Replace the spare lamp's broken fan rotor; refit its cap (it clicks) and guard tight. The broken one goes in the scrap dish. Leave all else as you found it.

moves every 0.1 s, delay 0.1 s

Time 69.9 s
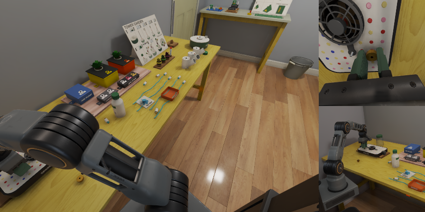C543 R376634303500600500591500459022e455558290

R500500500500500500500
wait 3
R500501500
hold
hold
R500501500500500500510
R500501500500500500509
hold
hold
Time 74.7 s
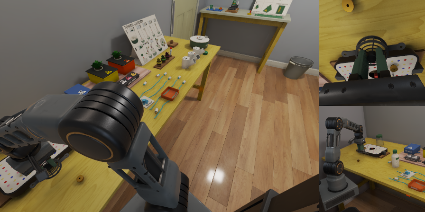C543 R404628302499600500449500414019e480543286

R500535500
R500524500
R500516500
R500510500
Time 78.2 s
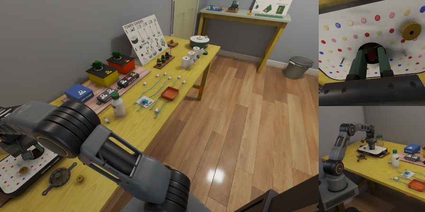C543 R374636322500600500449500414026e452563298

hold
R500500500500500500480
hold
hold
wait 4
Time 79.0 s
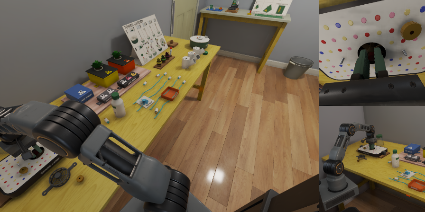C543 R374636322500600500449500414014e452563298

hold
R500498500
R500492500
R500486500
R500478500
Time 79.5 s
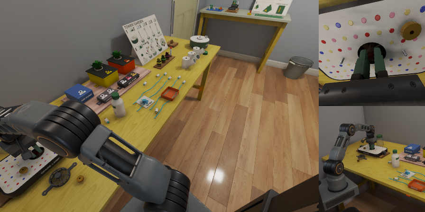C543 R374636322500600500449500414013e452563298

R504478498
R512487493
R520493487
R525504485
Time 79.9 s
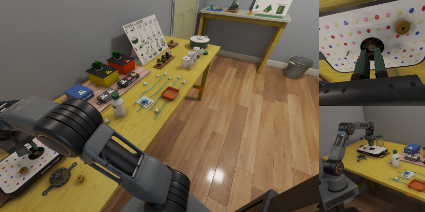C543 R376628321500600500449500414013e455559296

R524515486
R514519492
R504518497
R500514500
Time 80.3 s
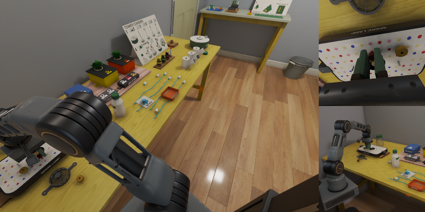C543 R385633315500600500450500414013e462554294

R501508500
hold
R500502500
hold
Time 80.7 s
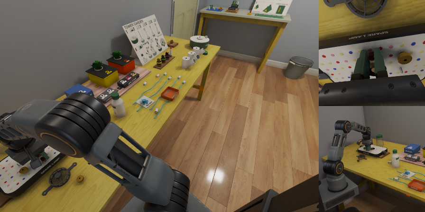C543 R385636315500600500449500414013e461554294

hold
R500500500
hold
hold
hold
R500500500500500500510
R500500500500500500508
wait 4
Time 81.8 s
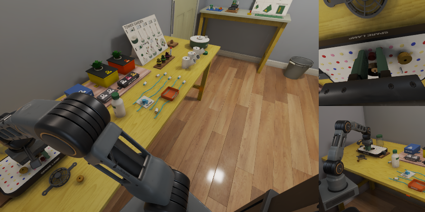C543 R385636315500600500449500414023e461554294

R500499500
R499493501
R496488503
R484489510
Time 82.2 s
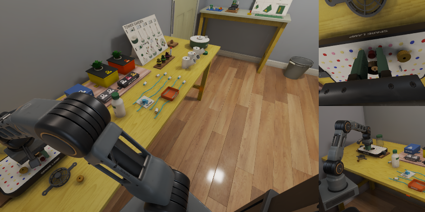C543 R385634315500600500449500414021e461554294

R474495516
R475504516
R483510511
R491512505
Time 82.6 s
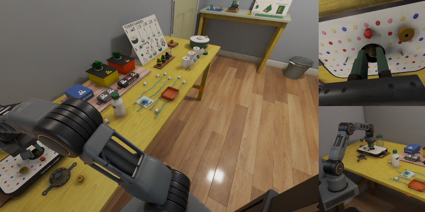C543 R375634321500600500449500414021e454560297

R497511501
R500509500
R500508500
hold
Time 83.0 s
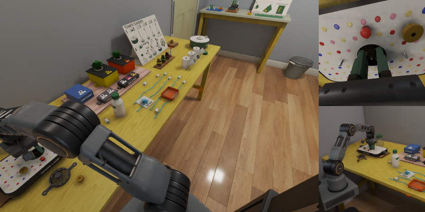C543 R374638322500600500449500414021e452564298

hold
hold
R500500500500500500491
hold
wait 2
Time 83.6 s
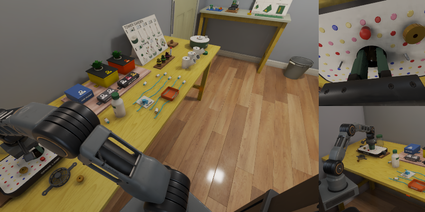C543 R374639322500600500449500414021e451564298

hold
hold
R500498500
R500493500500500500495
R500486500
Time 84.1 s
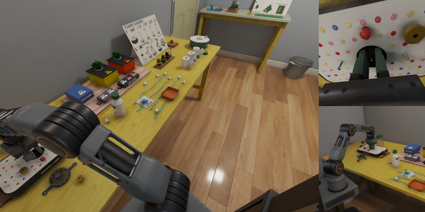C543 R374639322500600500449500414017e451564298

R500482500
R503479501
R512475506
R524472512
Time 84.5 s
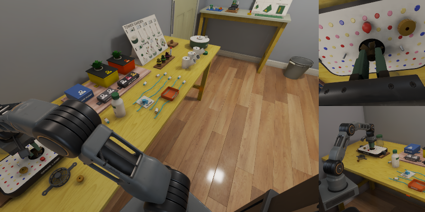C543 R374631322500600500450500414017e453562297

R536475518
R544481521
R548485524
R549488525
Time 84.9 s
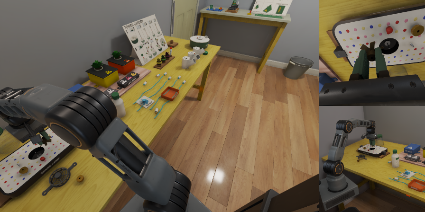C543 R388621329499600500450500414017e465552298

R549491524
R549492524
R550492525500502499500
R549493525500503499500
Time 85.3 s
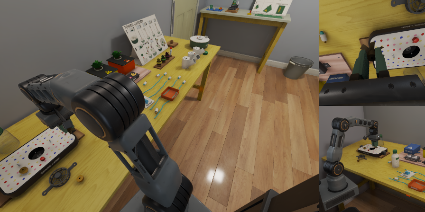C543 R410617340499600500450499414017e480545297

R549493525500504499500
R549493525500504499500
R550493526500504499500
R550493526500504499500
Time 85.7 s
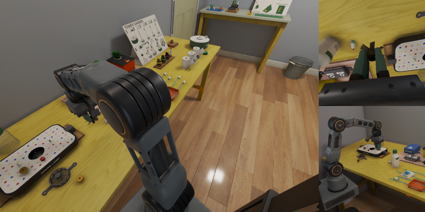C543 R431613351499600500445499416017e491541295

R549493527500504499500
R548493528501504499500
R546494530501504499500
R544496533500504500500
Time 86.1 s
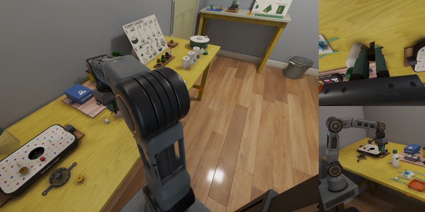C543 R452610362500600500440500420017e497540294

R542500537500505500500
R541504539500505499500
R539507540500504499500
R538509541501504500500
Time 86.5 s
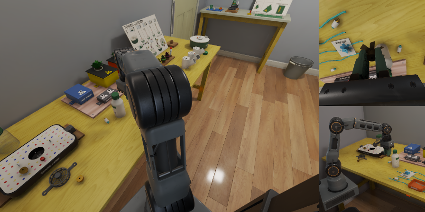C543 R470610377500600500435499424017e499541300

R538510542501504500500
R538510541500504499500
R538511542500504499500
R537511541501504500500
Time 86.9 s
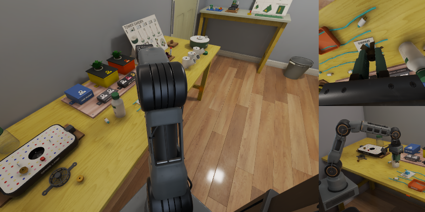C543 R486614395500600499431499428017e501546314

R537513541501504500500
R537515540500504499500
R536519539500504499500
R534523538501503500500
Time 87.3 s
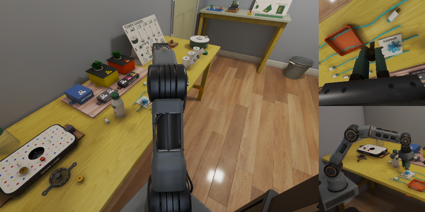C543 R502619412500600499427499432017e505555329

R530527534501502500500
R524530527
R514528516
R506521508
